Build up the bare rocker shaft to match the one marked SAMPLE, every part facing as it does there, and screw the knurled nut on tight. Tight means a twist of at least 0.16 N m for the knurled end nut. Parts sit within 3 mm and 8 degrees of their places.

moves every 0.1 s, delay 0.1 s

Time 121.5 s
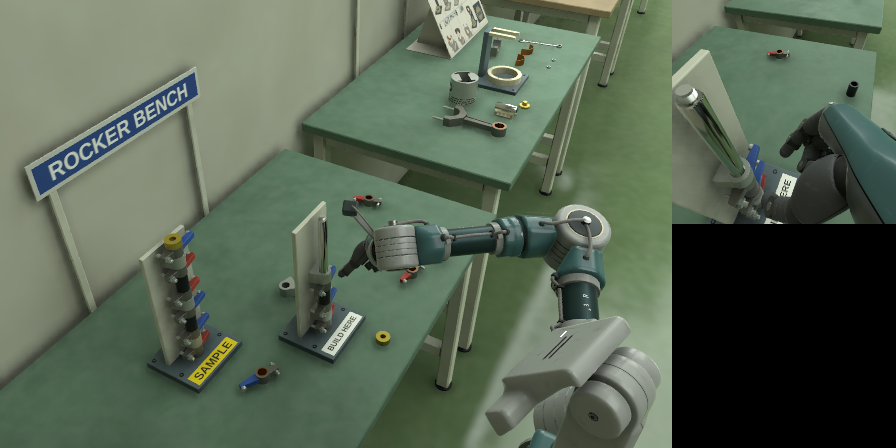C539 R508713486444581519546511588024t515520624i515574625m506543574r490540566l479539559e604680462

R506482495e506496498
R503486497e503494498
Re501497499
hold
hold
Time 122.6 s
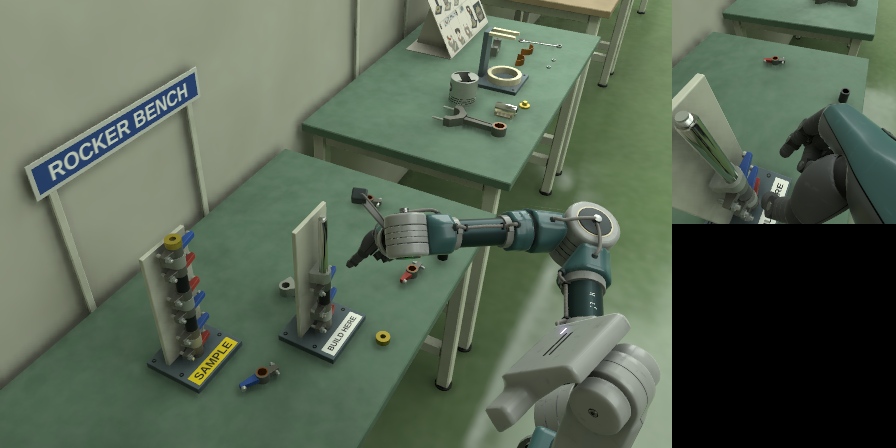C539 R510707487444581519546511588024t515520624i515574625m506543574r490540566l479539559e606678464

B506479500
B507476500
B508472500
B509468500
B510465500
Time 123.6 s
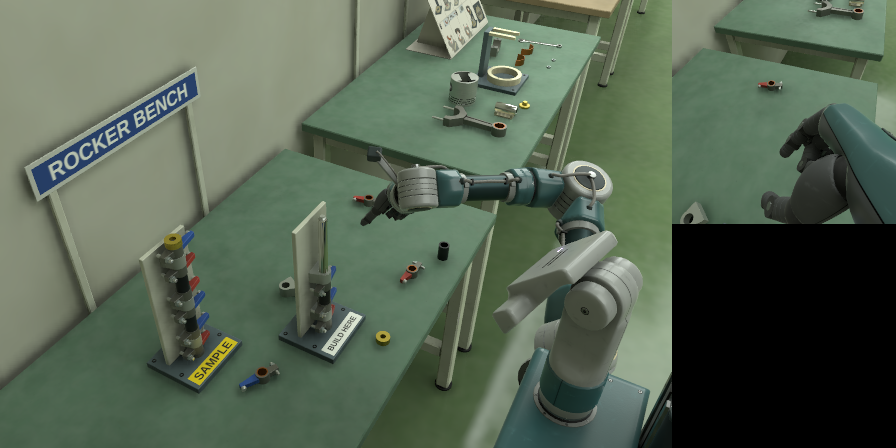C539 R519707523444581519546511588024t515520624i515574625m506543574r490540566l479539559e615678500

B515449499
B515448499
B515447500
B515446500
B516445500
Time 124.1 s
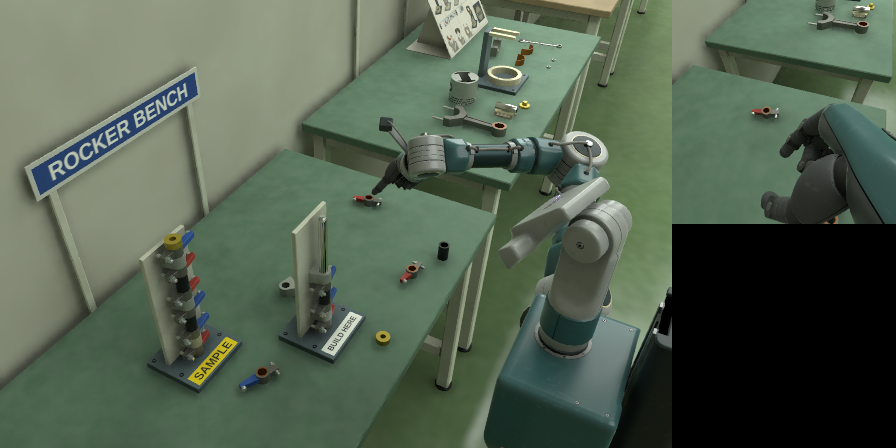C539 R526707551444581519546511588024t515520624i515574625m506543574r490540566l479539559e622678528

B516445500
B516445500
B515445500
B515446500
B515447500
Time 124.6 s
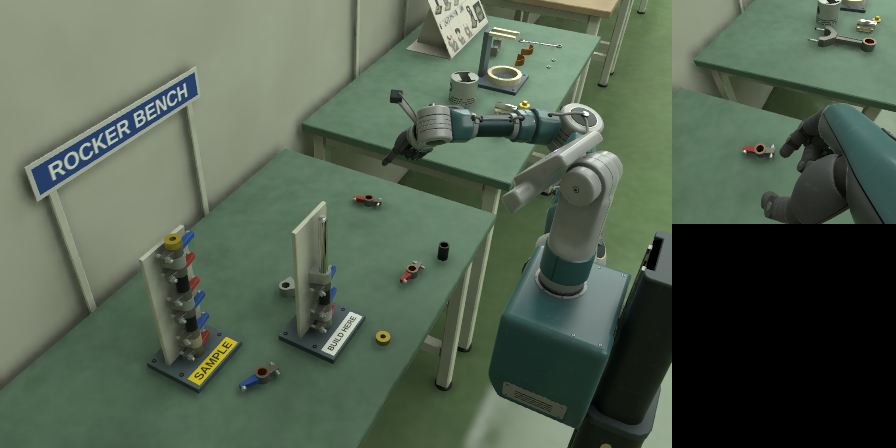C539 R533707580444581519546511588024t515520624i515574625m506543574r490540566l479539559e629678557

B515448500
B514450500
B514452500
B513455500
B512457500
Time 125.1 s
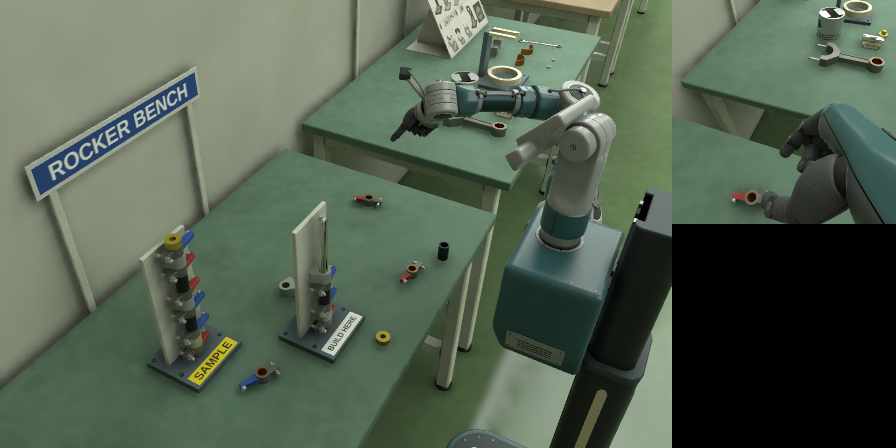C539 R540707607444581519546511588024t515520624i515574625m506543574r490540566l479539559e635678583

B511460500
B511462499
B510466499
B509469500
B508473501
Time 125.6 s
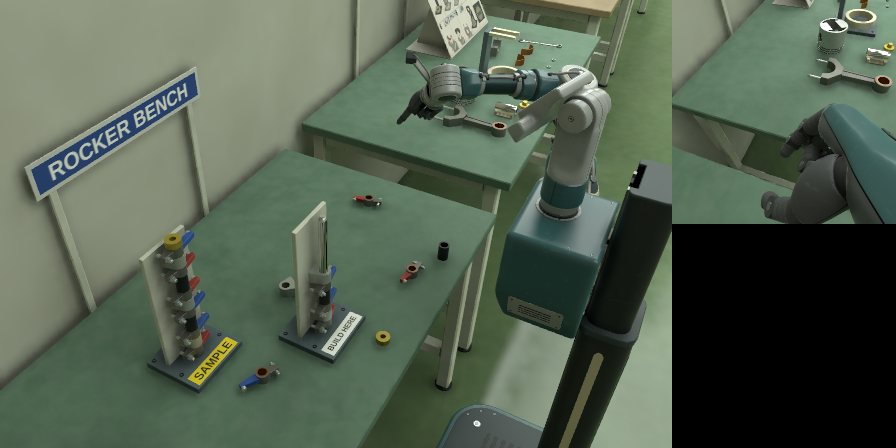C539 R545707626444581519546511588024t515520624i515574625m506543574r490540566l479539559e640678603

B506477500
B505482500
B504485500
B503489500
B502493500
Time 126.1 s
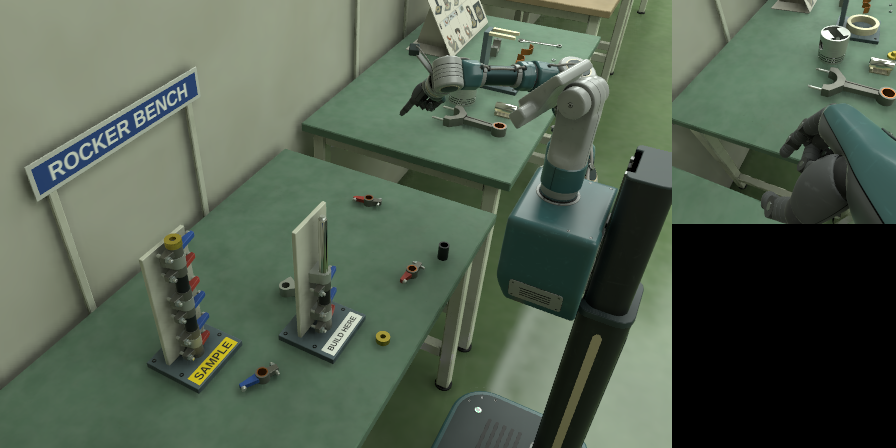C539 R547707636444581519546511588024t515520624i515574625m506543574r490540566l479539559e643678612

hold
hold
hold
hold
hold
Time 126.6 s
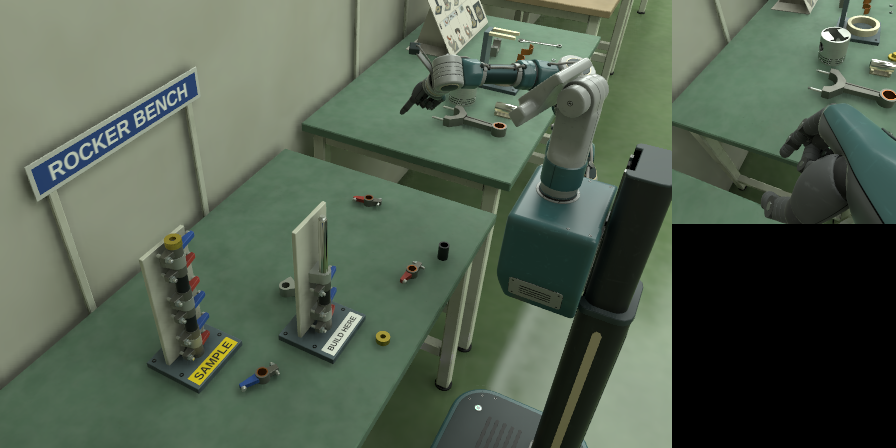C539 R547707636444581519546511588024t515520624i515574625m506543574r490540566l479539559e643678613

R491502502500496500500
R481504505501492499500
R477506509502484499500
R477506512502476499500
R480507513502472499500
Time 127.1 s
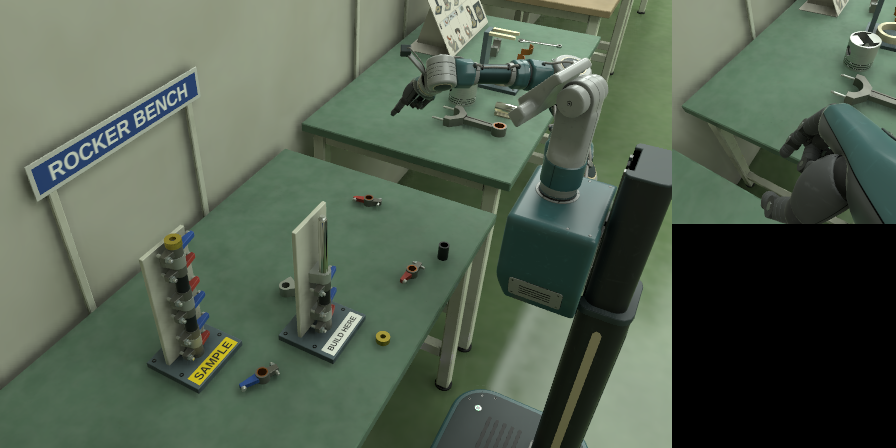C539 R538710640443582508526509596024t515520624i515574625m506543574r490540566l479539559e641679613

R480506511503470499500
R480507509503470499500
R480508508503471500500e501501500
R481509507503471500500
R481509506503471501500
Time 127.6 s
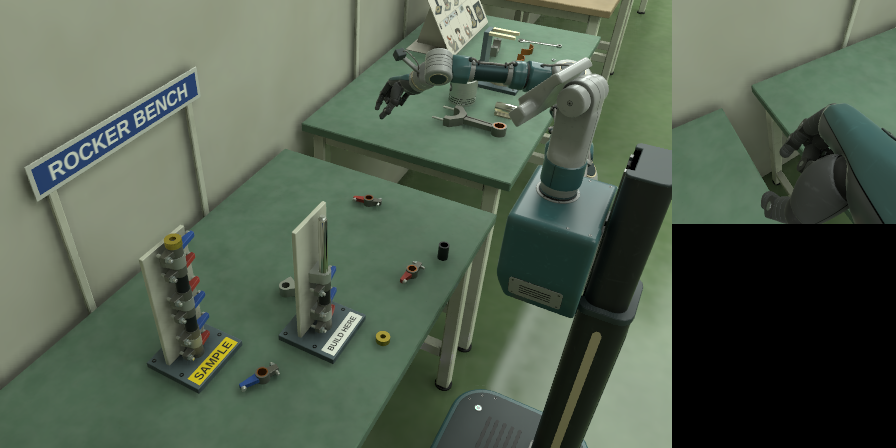C539 R528715644449584482473505596024t515520624i515574625m506543574r490540566l479539559e641680614

R481512504503470501500
R482513501503470501500
R484515497503471501500
R485516494503471502500
R489517491503471502500
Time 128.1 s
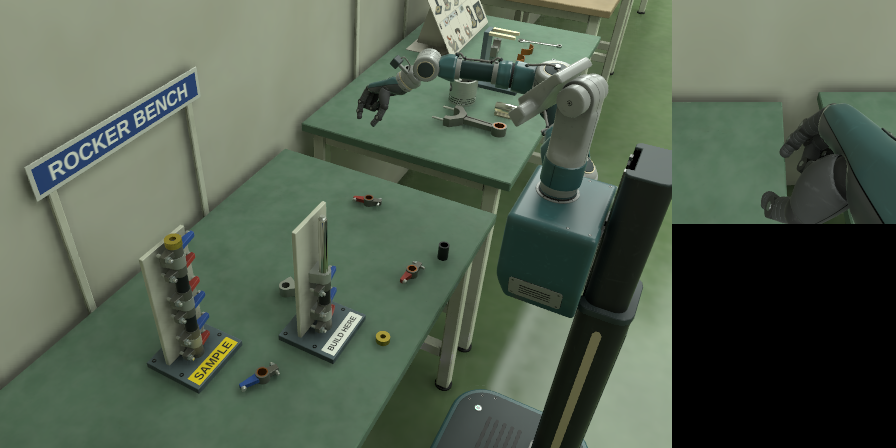C539 R519723644464585461428501569024t515520624i515574625m506543574r490540566l479539559e632683616

R492517488503471502500
R495516485503471502500
R497516484503471502500e477511501
R499515483503471503500e475511501
R500514482503470503500e474511499
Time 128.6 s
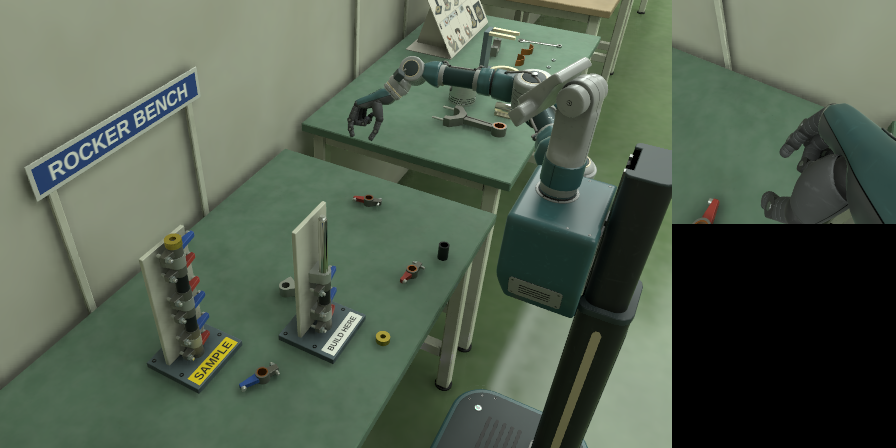C539 R517732637485586451403496524024t515520624i515574625m506543574r490540566l479539559e620689617

R501515481502470503500e471512498
R501515481502471502500
R502515481502471502500
R502514481501471503500
R503518478501471503500
